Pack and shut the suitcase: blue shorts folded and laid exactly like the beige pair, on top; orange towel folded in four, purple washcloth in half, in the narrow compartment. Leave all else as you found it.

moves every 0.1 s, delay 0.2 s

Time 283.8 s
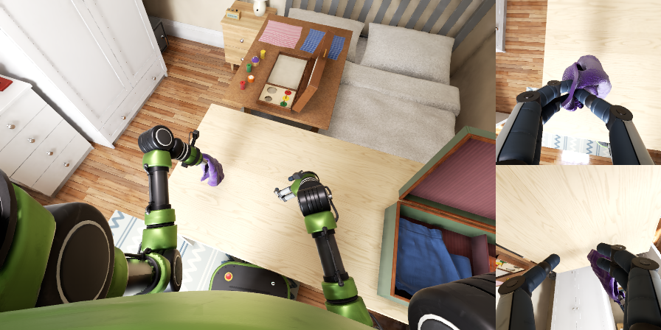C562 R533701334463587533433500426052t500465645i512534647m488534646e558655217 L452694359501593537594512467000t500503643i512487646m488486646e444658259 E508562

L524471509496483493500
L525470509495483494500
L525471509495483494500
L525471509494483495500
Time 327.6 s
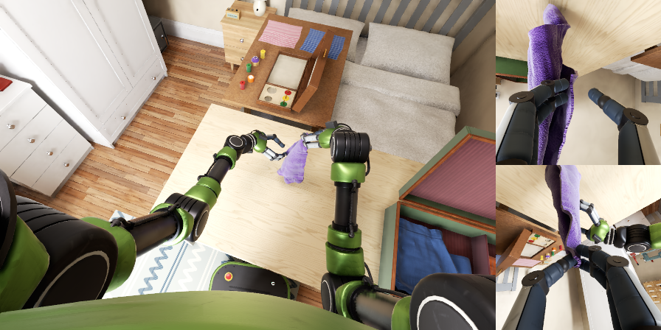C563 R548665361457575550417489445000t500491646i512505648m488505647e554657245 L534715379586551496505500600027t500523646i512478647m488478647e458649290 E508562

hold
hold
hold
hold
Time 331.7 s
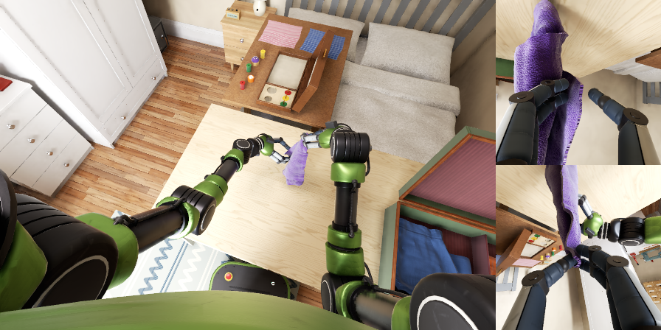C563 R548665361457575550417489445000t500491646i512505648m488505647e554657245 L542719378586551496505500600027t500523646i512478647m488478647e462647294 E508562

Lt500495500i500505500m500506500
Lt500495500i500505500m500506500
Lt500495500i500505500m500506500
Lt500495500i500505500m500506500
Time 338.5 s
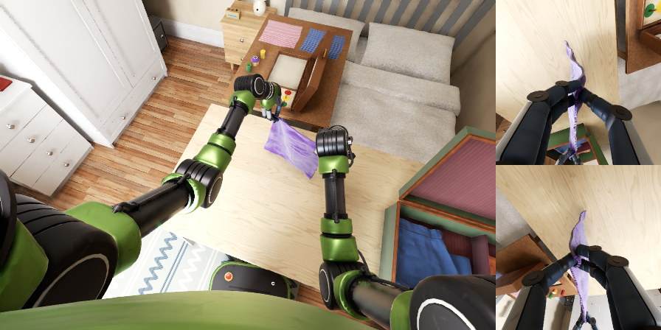C563 R566687362499597525432518429000t500491646i512505648m488505646e554657251 L526687401524597500568483571000t500506646i512496646m488496647e467637308 E508562

hold
hold
hold
hold
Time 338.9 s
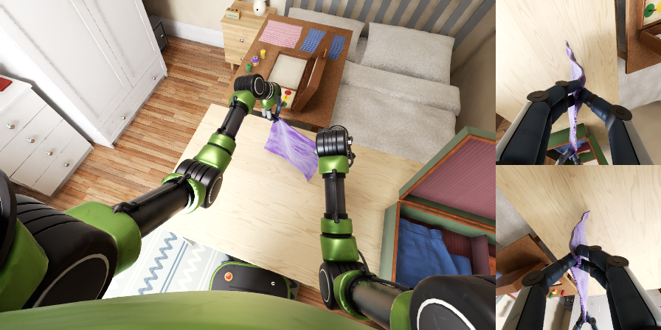C563 R566687362499597525432518429000t500491646i512505648m488505646e554657251 L526687401524597500568483571000t500506646i512496646m488496647e467637308 E508562

hold
hold
hold
hold
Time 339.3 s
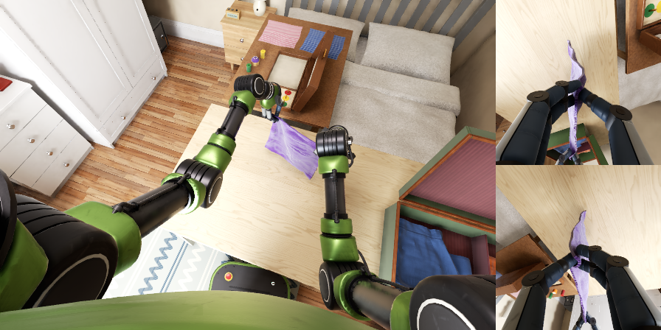C563 R566687362499597525432518429000t500491646i512505648m488505646e554657251 L526687401524597500568483571000t500506646i512496646m488496647e467637308 E508562

hold
hold
hold
R498502497 L498501497
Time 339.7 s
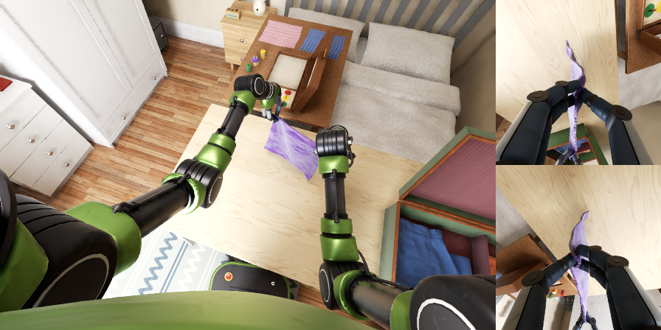C563 R566687362499597525432518429000t500491646i512505648m488505646e554657251 L526687401524597500568483571000t500506646i512496646m488496647e467637308 E508562

R496505495 L496504495
R493508492 L493508491
R490511490 L490511489
R487513486 L487513485
R484515482 L484515483
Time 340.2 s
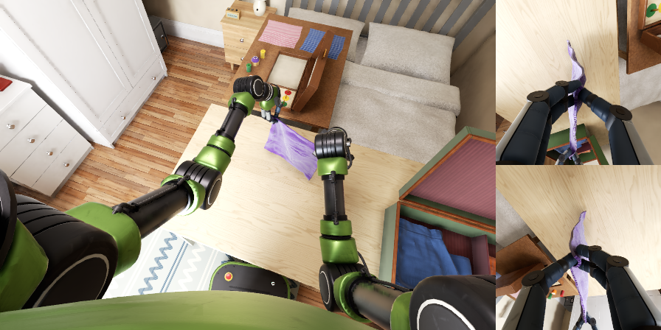C563 R565688361499597525432518429000t500491646i512505648m488505646e554657250 L525688400524597500568483571000t500506646i512496646m488496647e466638307 E508562

R482514480 L481514480
R480513478500499499500 L480513479500500499500
R480511478 L479510478
R479510477501500499500 L480509477501500499500
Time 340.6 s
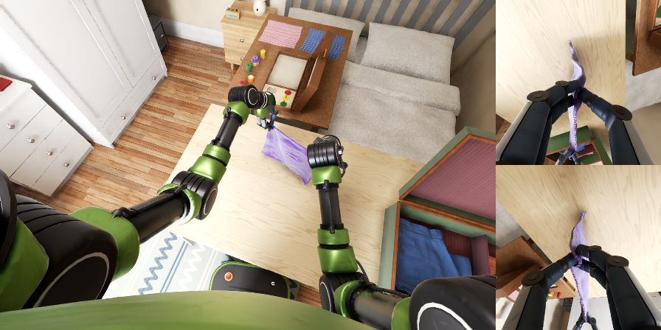C563 R561693356499597525432518429000t500491646i512505648m488505646e553657244 L520693395524597501568483571000t500506646i512496646m488496647e463643301 E508562

R479509478 L480509477
R480510478501500499500 L480510477501500499500
R480511478501500499500 L480511478501500499500
R480512478 L480512478501500499500
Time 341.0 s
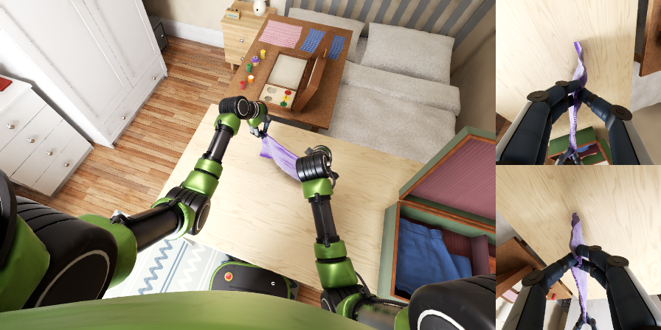C563 R554697349500597526432519429000t500491646i512505648m488505646e554658237 L514697388525597501568481571000t500506646i512496646m488496647e459648293 E508562

R480513478501500499500 L480513479501500499500
R481514478502500499500 L480514479501500499500
R482515479 L481515479502500498500
R482516479502499498500 L482516479
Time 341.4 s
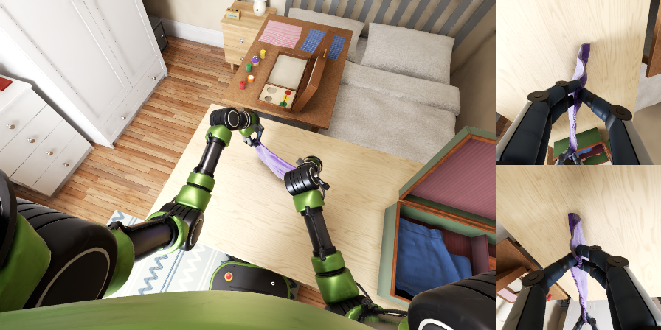C563 R547701342501596527432521429000t500491646i512505648m488505646e555658231 L507701381526596503568480571000t500506646i512496646m488496647e454652284 E508562

R482517480502499498500 L482516480502500498500
R482518480502500498500 L482518481502500498500
R483519481502500498500 L483519481503500498500
R483520482502500498500 L483520481503500498500
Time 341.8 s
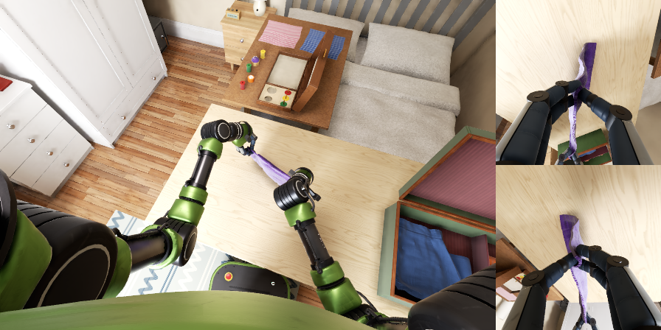C562 R541706335504596529433524430000t500491646i512505648m488505646e558657226 L501706375528596504567477570000t500506646i512496646m488496647e451655276 E508562

R484520482502500498500 L484520481
R484521482502500498500 L484520482502500498500
R484520482503500498500 L484520482502500498500
R484521482503500498500 L484521482503500497500
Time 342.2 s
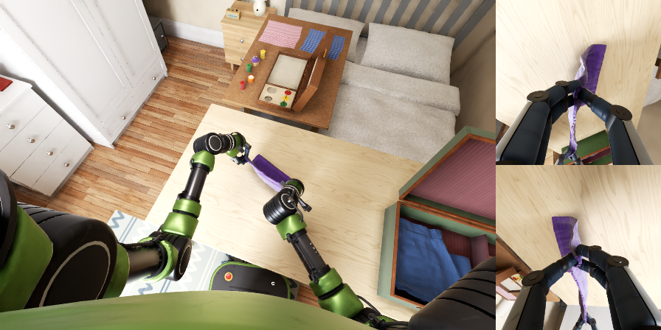C562 R535713330506595531433527430000t500491646i512505648m488505646e561657224 L495713369531595507567473570000t500506646i512496646m488496647e448657268 E508562

R485521482502500498500 L484521483503500498500
R485522483502500498500 L485522483503501498500
R485522484502500498500 L485522484503500498500
R485522484503499498500 L485522483503500497500
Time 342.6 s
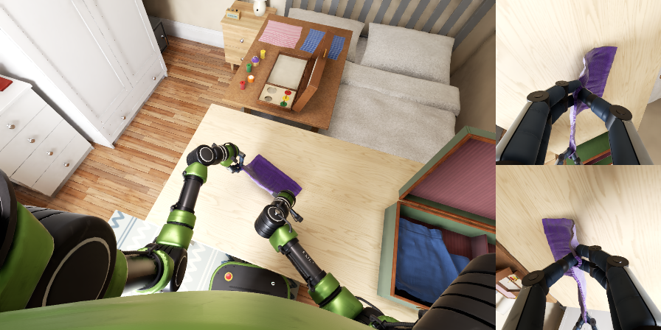C562 R530720324509594534434531431000t500491646i512505648m488504646e563656224 L490720363533594510566469569000t500506646i512496646m488496647e446657262 E508562

R485522483503499498500 L485522483503500497500
R485522483503499498500 L485522483
R485523483502500497500 L485522483503500498500
R485523484502500497500 L485522483503500498500
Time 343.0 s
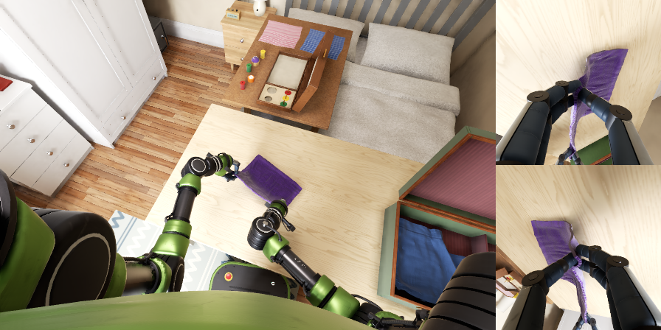C562 R525728319511592537435535432000t500491646i512505648m488504646e564657227 L485728358536592513565465568000t500506645i512496646m488496647e445658256 E508562

R486523484502500497500 L485523483503500497500
R486523484503500498500 L486523484503500497500
R486523483503500498500 L486523484503500497500
R485522483503500497500 L485523483503500497500
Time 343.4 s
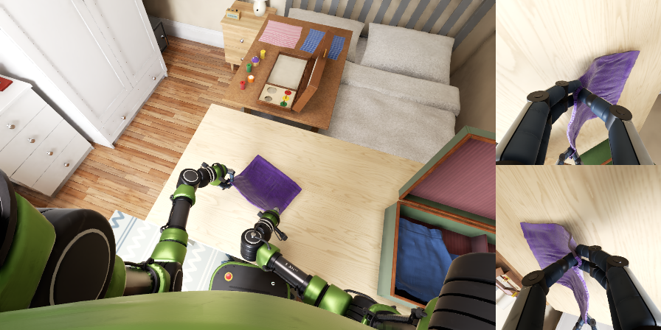C562 R520736314514591540437539433000t500491646i512505648m488504646e562657231 L479735353539591516564461566000t500506645i512496646m488496647e445658253 E508562

R485521482503500497500 L485521482503500497500
R484520482503500497500 L484520481503500497500
R483519481503500497500 L483518481504500497500
R482517480 L482517481
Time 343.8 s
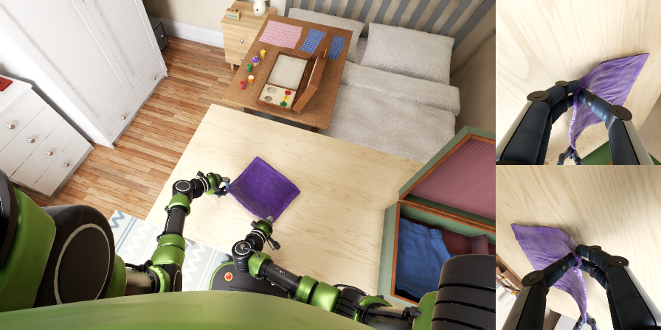C562 R515743309517589543438544435000t500491646i512505648m488504646e558658235 L475743348542589519562457565000t500506645i512496646m488496647e445658252 E508562

R483514481502500498500 L484514482503500498500
R486511483502500498500 L486511484502500498500
R489508487 L489508487
R492505490501500499500 L492505490501500499500
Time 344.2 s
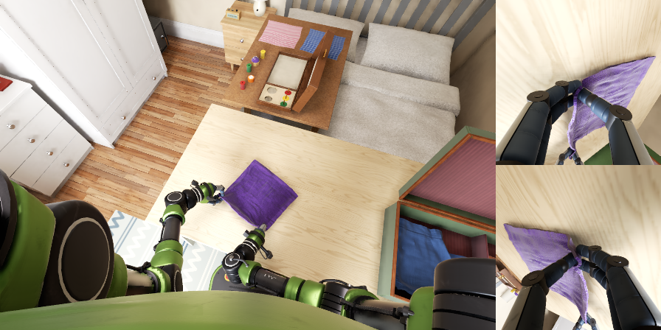C562 R509750303520587546439548436000t500491646i512505648m488504646e551658239 L469749342545587522561452563000t500506645i512496646m488496647e446658250 E508562

R496503494 L495503494
L498501496
hold
hold
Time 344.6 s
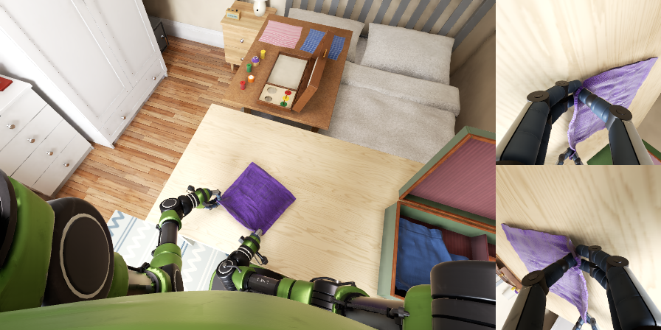C562 R506752299521585548440550437000t500491646i512505648m488504646e546657240 L466752339546585523560450563000t500506645i512496646m488496647e446658250 E508562

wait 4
R501500500 L500499500501500500500
hold
hold
hold
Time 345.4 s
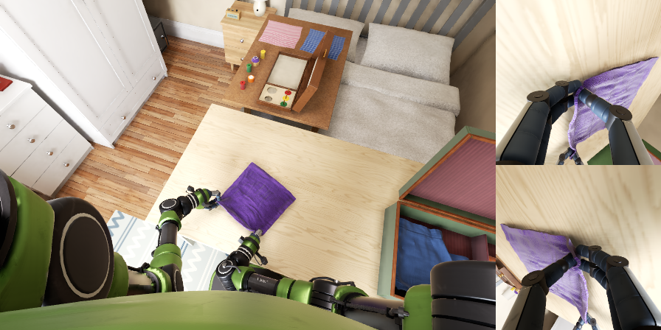C562 R506752299521585548440550437000t500491646i512505648m488504646e546657240 L465752338547585523560450563000t500506645i512496646m488496647e446658250 E508562

R500500498t500530482i500475486m500478488 L500499498t500471482i500522488
R498499497t500521488i500484491m500487493 L499499497t500481488i500513493m500516491
R498499496t500503496i500501496m500503498 L498498496t500500497i500497498m500498497
R497498496t500490500i500513499m500514501 L497498496t500514500i500486500m500486499
R497498496t500487501i500515500m500516501 L497498496t500516501i500483501m500484500
R497498496t500486502i500515501m500515501 L497498496t500516501i500485501m500485500
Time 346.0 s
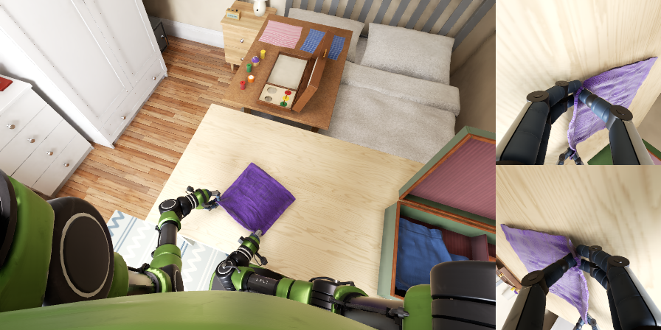C562 R505752299521585548440550437000t500491645i512506647m488505646e545657240 L465752338547585524560450562000t500506645i512495646m488495647e446658250 E508562

R497498496t500494500i500507500m500506500 L497498495t500506501i500493501m500493501
R497498495t500499500i500501500m500501500 L497498495t500501500i500499500m500499500
R495497493 L495497493499500501500
R493495490499500501500 L492494491498500502500
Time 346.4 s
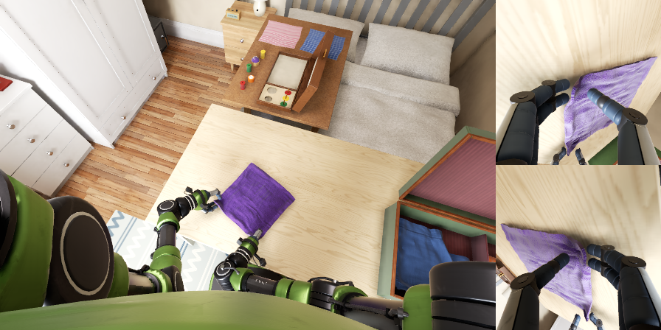C562 R504751298521585548440550437026t500478646i512521647m488522647e545657240 L464751337547585524560450562026t500522645i512479646m488479646e447658249 E508562

R489489487497500503500m500499500 L489489487497500503500
R488483485495500504500 L487483485495500504500
R489476487493500507500 L490477487493500506500
R493472491491500508500 L493472491492500508500
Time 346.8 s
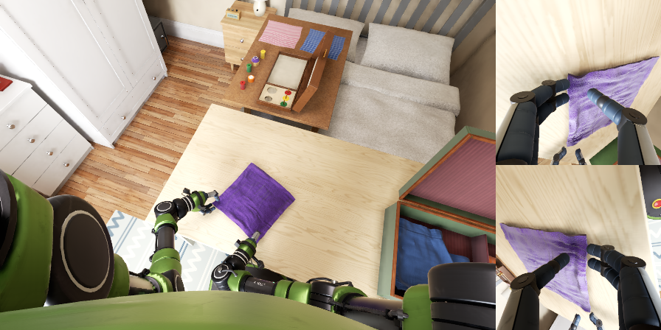C562 R502750295520586547440549437024t500479646i512520647m488520647e546657240 L461750334545586522561452563024t500521645i512480646m488480647e448657246 E508562

R499471497490500508500 L499472497491500509500
R503474502490501507500 L502474501492500510500
R504483503493501505500 L503482503
R502491502
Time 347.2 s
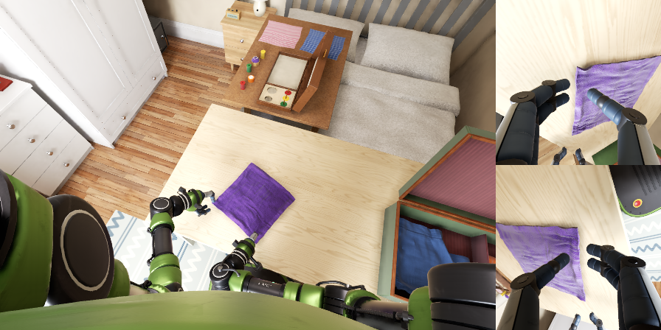C562 R499741292513591538436537433024t500479646i512520647m488520647e554658238 L458741331538591515564463567024t500521645i512480646m488480647e451656239 E508562

L501497500499500501500
hold
hold
hold
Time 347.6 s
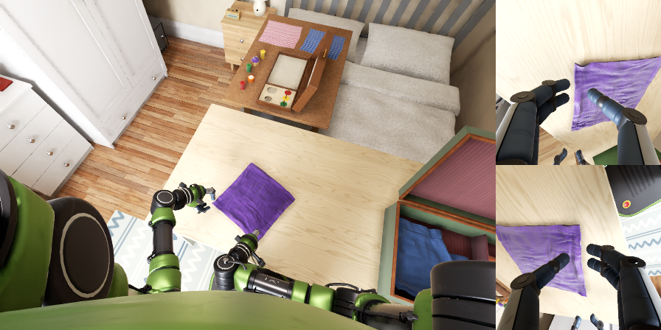C562 R499737292509594532434530431024t500479646i512520647m488520647e558658236 L458737331532594510566470569024t500521645i512480646m488480647e450656237 E508562

R502500501499500500500t500492500i500508500m500508500 L502499501t500509500i500491500m500491500
R504500504t500484500i500517500m500517500 L504499503500500501500t500516500i500484500m500484500
R506499508498500501500m500515500 L508500506499499502500m500485500
R508499511497500502500i500510500 L510500508499499503500
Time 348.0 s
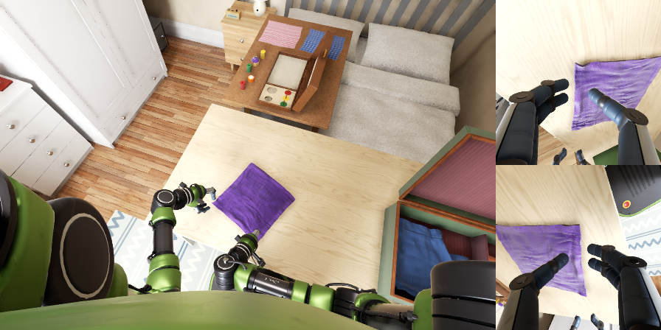C562 R500737293509594532434530431031t500475646i512523647m488523647e558658236 L459737331532594510566470569032t500526646i512476646m488476647e450656237 E508562

R510499514496500502500 L514499511498499504500
R512500516495500502500 L516499512498499505500
R514500520495500502500t500499500 L519499515497499506500
R516500523494500503500 L521500517497499507500
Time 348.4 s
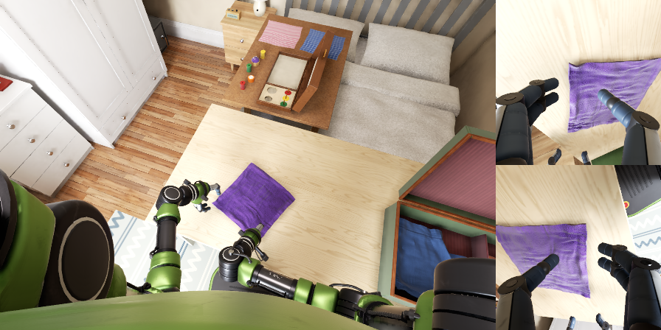C562 R502737296507596528433526430055t500463646i512536647m488536647e560658235 L462737334528596509567474570056t500537645i512464646m488464647e448656238 E508562

R518500525493500503500 L523500519496499507500
R518500525493500504500 L524500518496499508500
R518501525493500503500 L524500519496499508500
R518501525493500503500 L525500518496499508500
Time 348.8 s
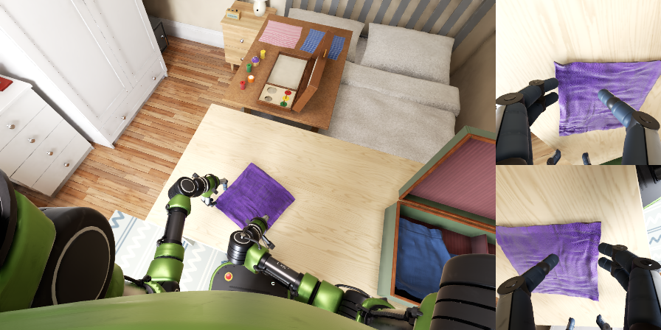C562 R507737304504598520433518428056t500463646i512536647m488536647e560657234 L469737340520598505568482571056t500537645i512464646m488464647e445657243 E508562

R517501525493500503500 L525501519497499507500
R517502525493500503500 L525502518497499507500
R517506524494500503500 L523505517497500506500
R517509523495500502500 L522509516498500505500
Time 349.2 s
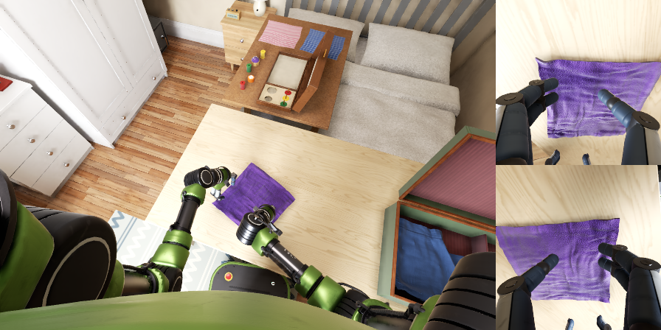C562 R513738312500599512432509427056t500463646i512536647m488536647e558658233 L477738346511599500568492573056t500537645i512464646m488464647e444658251 E508562

R515513521496500502500 L521513515498500504500
R514516520496500502500 L519516514498500504500
R512520517496500502500 L516519512498500504500
R510522514497500502500 L513522509498500504500
